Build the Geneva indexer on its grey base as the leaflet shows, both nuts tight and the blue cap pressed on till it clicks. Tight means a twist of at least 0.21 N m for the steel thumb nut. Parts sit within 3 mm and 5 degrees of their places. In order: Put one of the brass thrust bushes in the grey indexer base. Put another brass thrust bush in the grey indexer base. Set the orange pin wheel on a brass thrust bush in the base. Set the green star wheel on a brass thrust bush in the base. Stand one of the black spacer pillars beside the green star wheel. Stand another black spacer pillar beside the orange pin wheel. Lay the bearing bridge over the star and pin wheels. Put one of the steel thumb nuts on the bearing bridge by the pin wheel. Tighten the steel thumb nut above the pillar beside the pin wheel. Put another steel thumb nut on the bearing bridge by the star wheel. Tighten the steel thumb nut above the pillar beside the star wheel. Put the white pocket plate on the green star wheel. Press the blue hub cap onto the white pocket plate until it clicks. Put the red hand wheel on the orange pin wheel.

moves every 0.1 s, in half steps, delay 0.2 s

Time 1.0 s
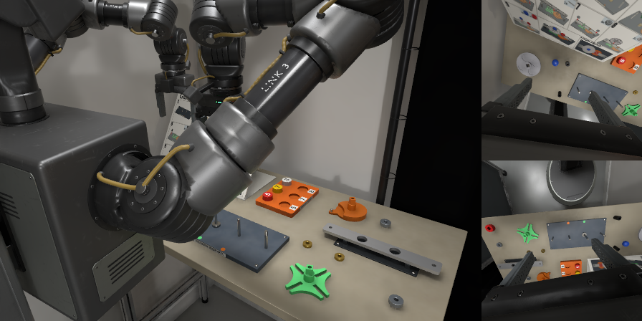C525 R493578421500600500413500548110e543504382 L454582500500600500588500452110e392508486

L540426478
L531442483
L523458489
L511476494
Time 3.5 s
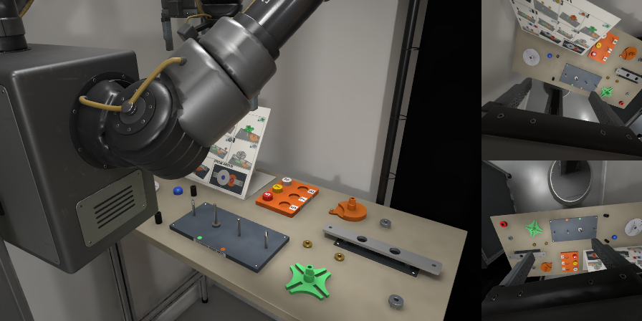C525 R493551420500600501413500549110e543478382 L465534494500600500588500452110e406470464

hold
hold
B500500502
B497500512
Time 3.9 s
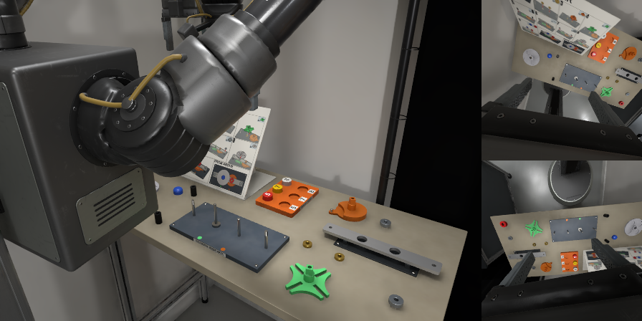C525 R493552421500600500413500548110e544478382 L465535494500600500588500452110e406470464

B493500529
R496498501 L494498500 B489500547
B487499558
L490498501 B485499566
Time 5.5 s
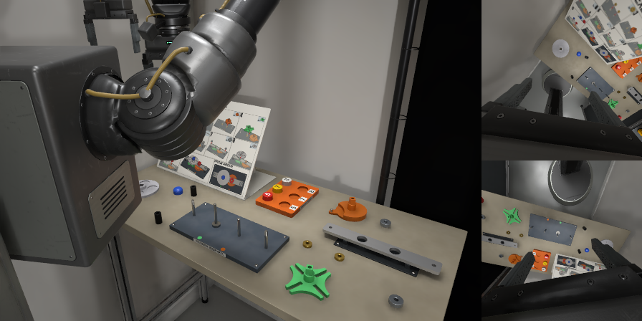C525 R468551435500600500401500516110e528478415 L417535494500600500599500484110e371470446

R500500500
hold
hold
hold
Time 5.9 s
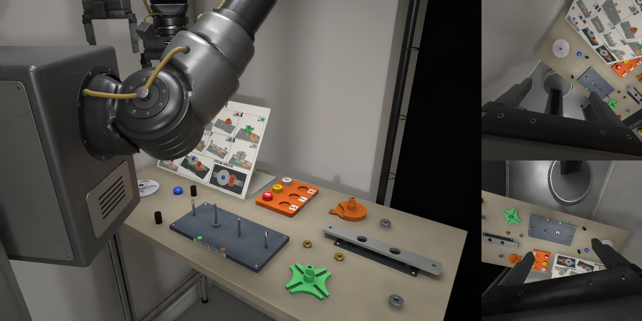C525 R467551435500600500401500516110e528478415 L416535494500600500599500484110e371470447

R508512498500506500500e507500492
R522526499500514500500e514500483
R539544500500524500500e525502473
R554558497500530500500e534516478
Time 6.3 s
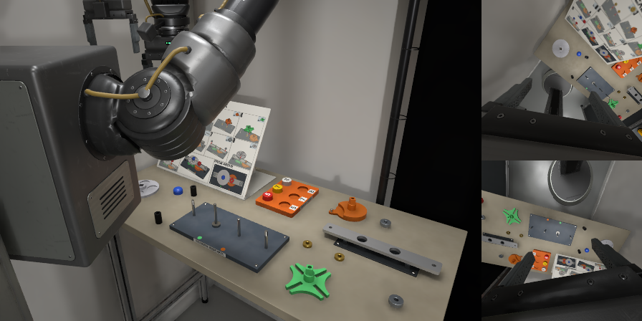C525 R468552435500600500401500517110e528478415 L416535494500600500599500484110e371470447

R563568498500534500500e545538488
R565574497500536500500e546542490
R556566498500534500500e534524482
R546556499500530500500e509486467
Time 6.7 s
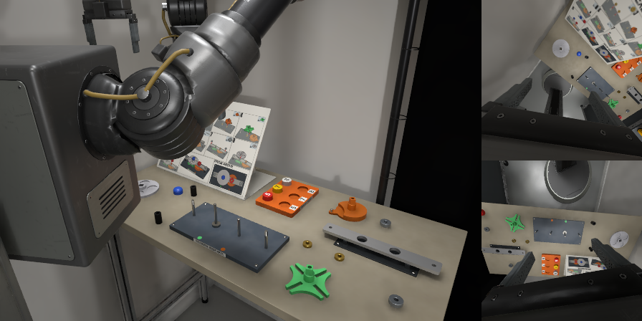C525 R477563434500600500407500536110e535482411 L416535494500600500599500484110e371470447

R541548499502526499460e486456460
R548552498502530499460e485462467
R558564498502536499460e518512487
R567576498500540500460e559576504
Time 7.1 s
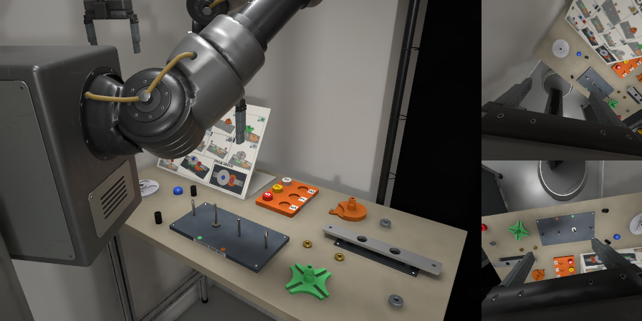C525 R488575434500600500416500554108e538481406 L416535494500600500599500484110e371470447

R572580500500540500465e581614505
R572580500500540500500e579624495
R570578499500540500500e565610484
R566576496501540497500
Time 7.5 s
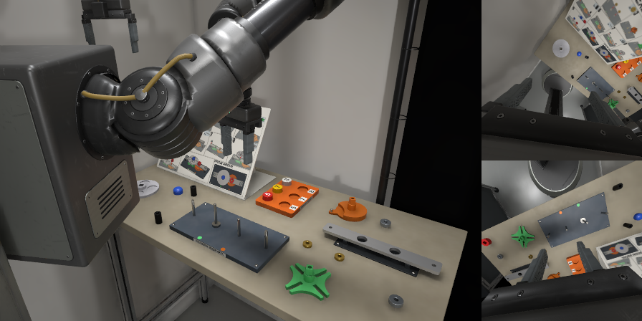C525 R500589434500600500433500574050e547492405 L416535494500600500599500484110e371469447

R565576497501540497500
R565578497501540497500e539584469
R567578498500540500500
R570580499500540500500
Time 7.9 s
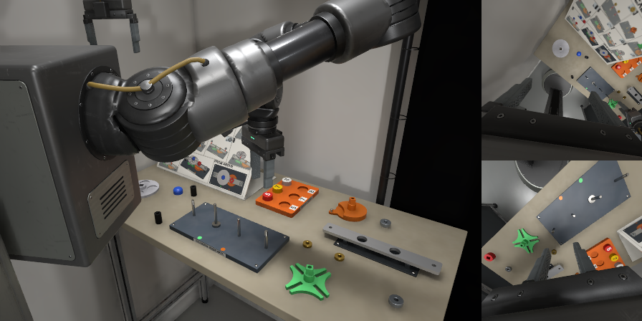C525 R513605434500600500455500589044e558510401 L416534494500600500599500484110e371469447

R570578499502540499500e526570460
R567578498502540499500e520568462
R565580499502540499500e517568464
R559578499502536499500e513560470
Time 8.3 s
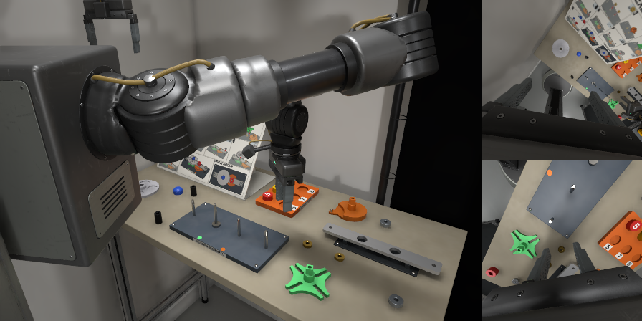C525 R527620433500600500481500598044e564525394 L416535494500600500599500484110e371470447

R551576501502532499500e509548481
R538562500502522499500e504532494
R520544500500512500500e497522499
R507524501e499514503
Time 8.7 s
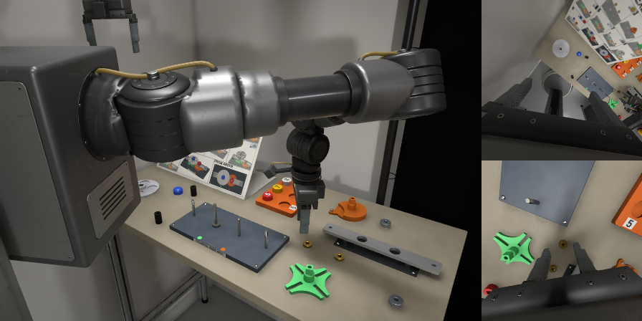C525 R539636433500600500506500600044e566537388 L416534494500600500599500484110e371470446

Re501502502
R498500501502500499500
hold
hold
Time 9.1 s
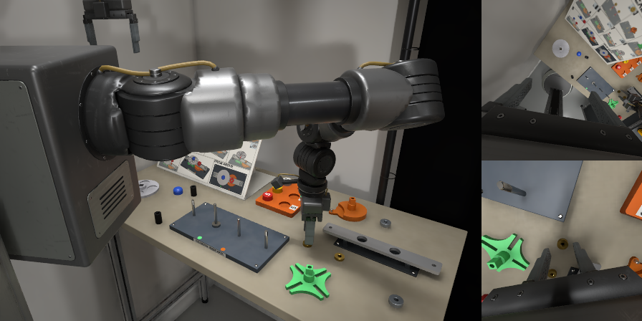C525 R541642433500600500512500599044e566540389 L416535494500600500599500484110e371470447

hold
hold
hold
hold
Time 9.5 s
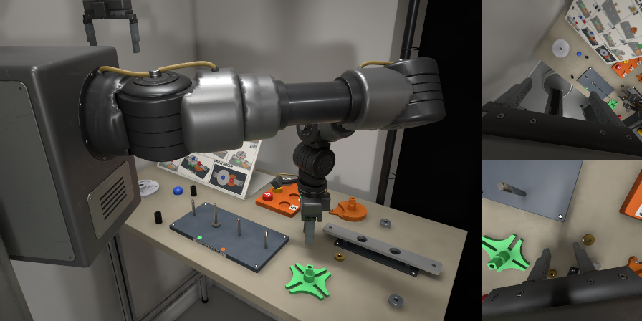C525 R541642433500600500512500599044e566540388 L416535494500600500599500484110e371470446

R502490508
R504482523
R508478547
R511482568
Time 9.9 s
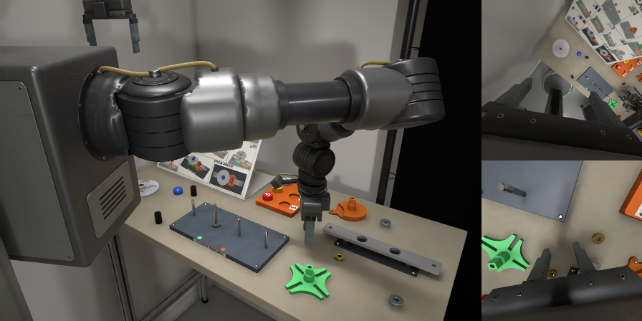C525 R541642433500600500512500599044e566540389 L416535494500600500599500484110e371470446

R512492578
R512506574
R508518551
R504522527
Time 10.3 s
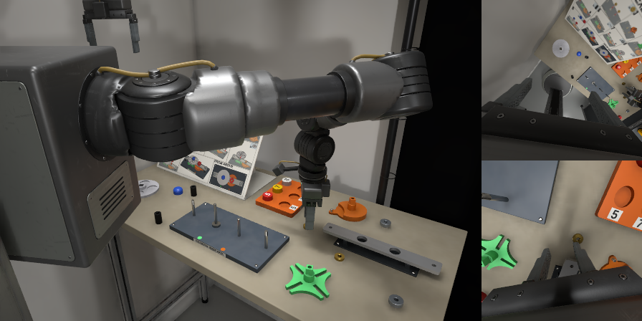C525 R543638445500600500512500599044e564538397 L416535494500600500599500484110e371470446

R501516508
hold
hold
hold
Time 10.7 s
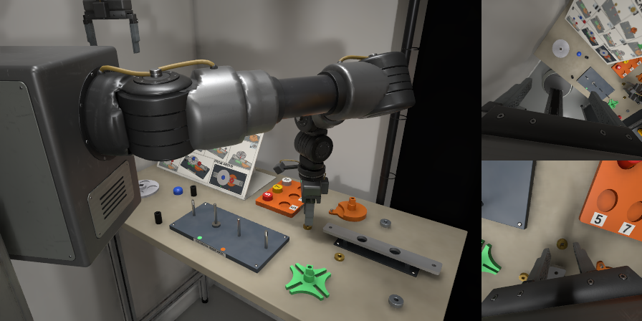C525 R545642452500600500512500599044e561540403 L416535494500600500599500484110e371470446

hold
R498514501
R499526503
R498534501
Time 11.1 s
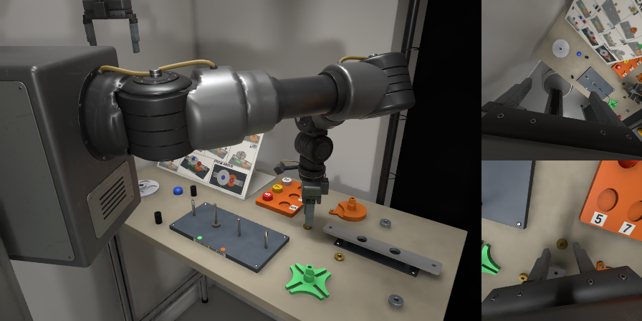C525 R545642452500600500512500599044e561540403 L416535494500600500599500484110e371470446

R501528502
R500518500
hold
hold
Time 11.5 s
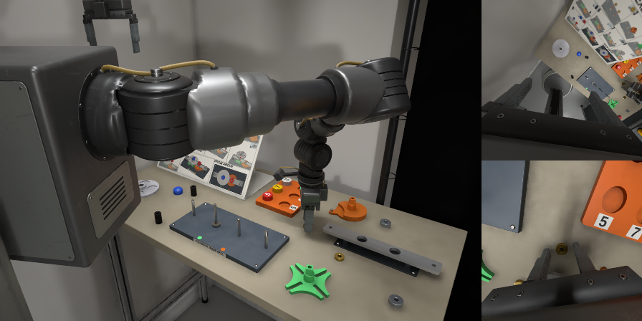C525 R544648452500600500512500599044e560543405 L416535494500600500599500484110e371470446

R499500498500500500460
R500500500500500500460
R500500500500500500460
R500500500500500500468
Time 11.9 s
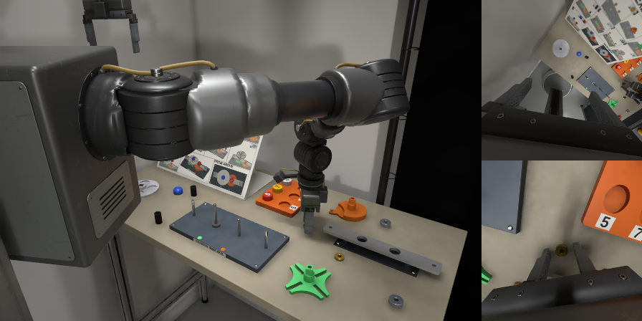C525 R544649452500600500512500599044e560543405 L416535494500600500599500484110e371470446

hold
hold
R498498501
R492486502500504500500
R480472500500506500500
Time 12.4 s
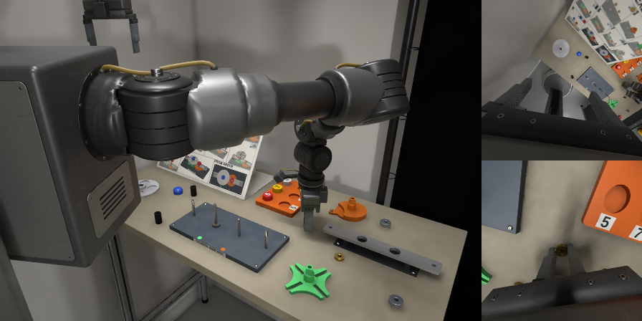C525 R545649452500600500512500599023e560543405 L416535494500600500599500484110e371470446

R458460499500514500500
R434454499500522500500
R411454499500532500500e488476527
R400456497500536500500
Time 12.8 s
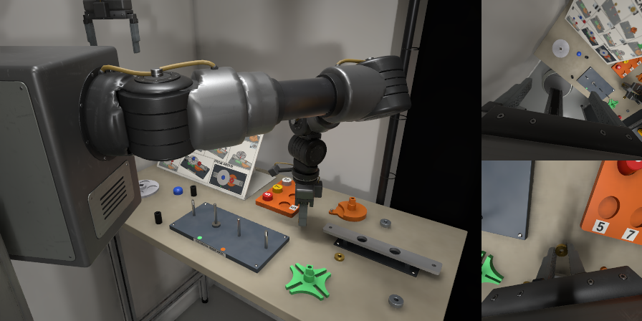C525 R539643452500600500518500598023e561541405 L416535494500600500599500484110e371470446

R392458499498538501500
R390460500498538501500
R392460499498538501500
R392460499500538500500
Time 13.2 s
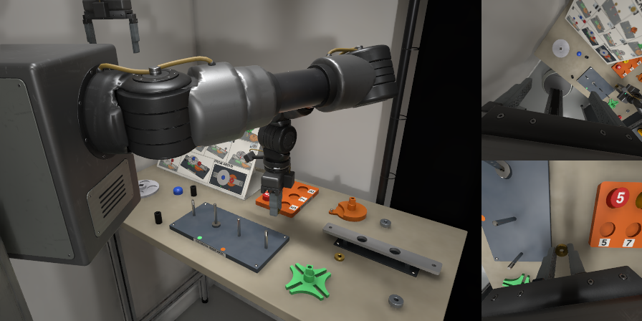C525 R519635452500600500542500591023e557537412 L416535494500600500599500484110e371469447

R391460497500540500500e446478571
R390462500500540500500e436472576
R398472498498536501500e428462574 Le500500500
R411482499498532501500e433464566
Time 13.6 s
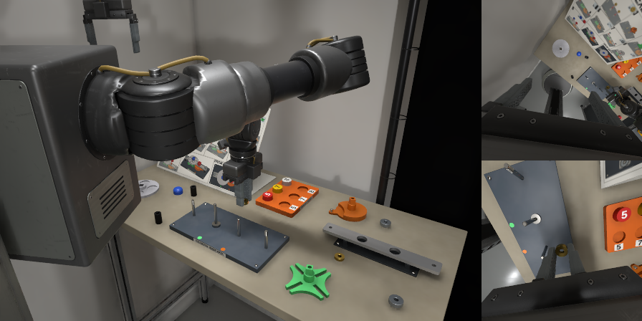C525 R498627452500600501564499577023e549534425 L416535494500600500599500484110e371470447

R436498499500524500500e447486548
R460512499500514500500e471506529
R484512499501506502500e485510511
hold
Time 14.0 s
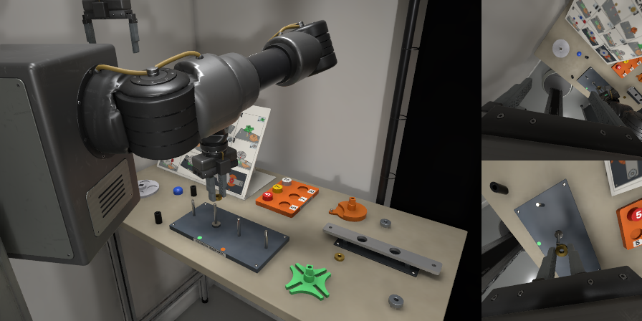C525 R482624452501600500577499563023e535529438 L416535494500600500599500484110e371469447

hold
R500500500500500500500
hold
R497504499
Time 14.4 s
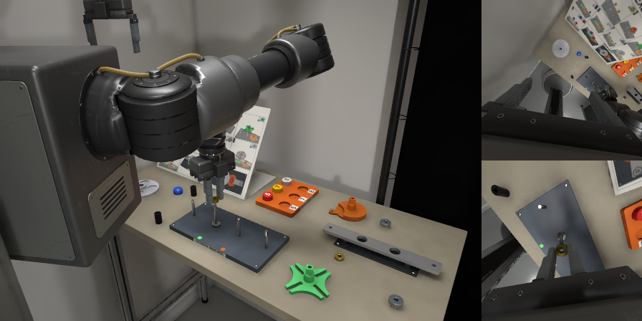C525 R481625452500600500578500562023e534530439 L416535494500600500599500484110e371470447

R499508498
R499512498
R500514500
R500520500
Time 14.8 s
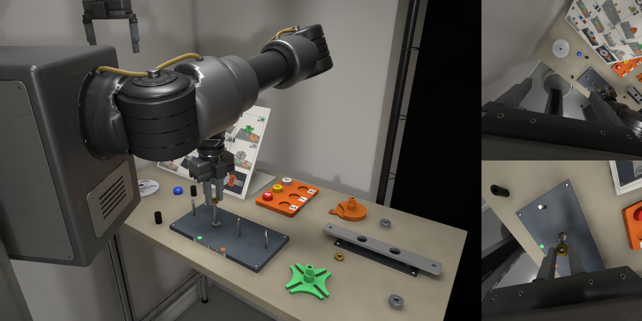C525 R481627451500600500579500562023e534530439 L416535494500600500599500484110e371470447

R500528500
R498536501
R498540501
R498542501
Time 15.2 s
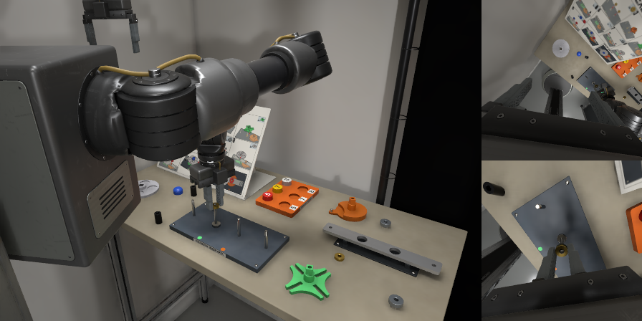C525 R481631451500600500578500562023e533534440 L416535494500600500599500484110e371470447

R498542501
R498540501
R498536501
R500524500
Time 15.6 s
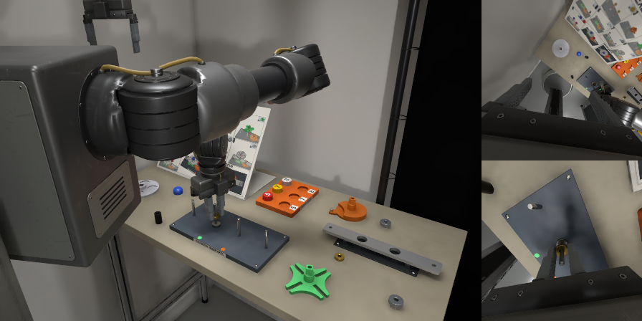C525 R481639451500600500578500562023e533540441 L416535494500600500599500484110e371470447

R500512500
hold
hold
R499500498500500500517
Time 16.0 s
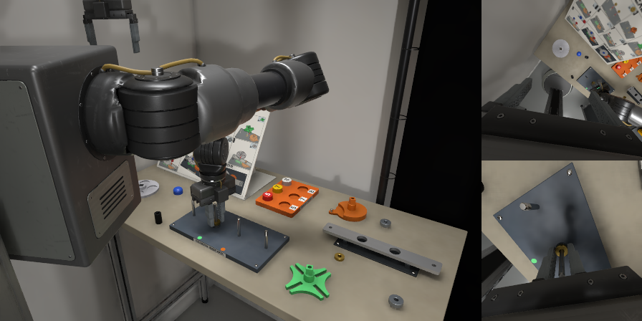C525 R481643452500600500578500562023e533544441 L416535494500600500599500484110e371470447

hold
hold
hold
R500500500
hold
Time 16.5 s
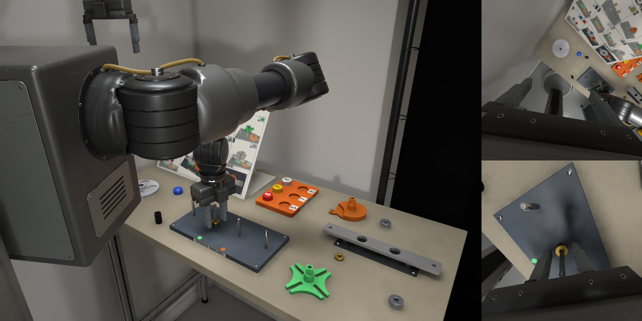C525 R481644451500600500578500562040e533544441 L416535494500600500599500484110e371470447

R498492501
R498476501
R500450500e501456502
R502424499
R515412493500506500500
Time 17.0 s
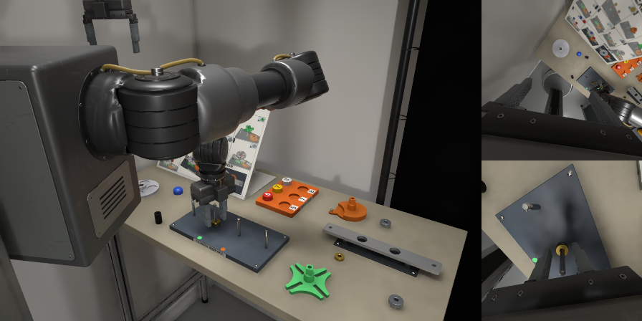C525 R481642452500600500578500562040e533543441 L416535494500600500599500484110e371470447

R539414484500516500500
R571440472498528501500
R593476462498536501500
R604506457498540501504
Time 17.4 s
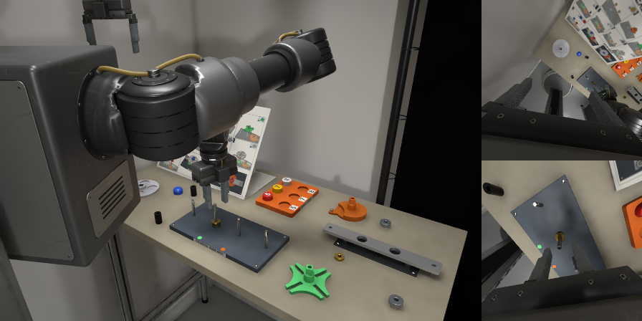C525 R484626450500600501581499559040e537531437 L416535494500600500599500484110e371470447

R609516455499542498500e579512398
R608516457499542498500e567510397
R606514458499542498500
R605514456500540500500
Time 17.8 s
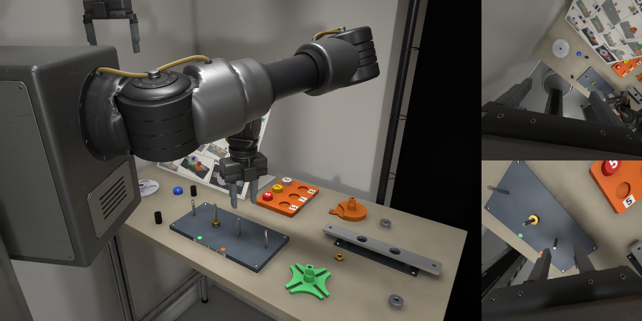C525 R503624442499600500594500535044e553530418 L416535494500600500599500484110e371470447

R605516456500540500500
R607516456500542500500
R610516457499542498500
R605518456501542497500
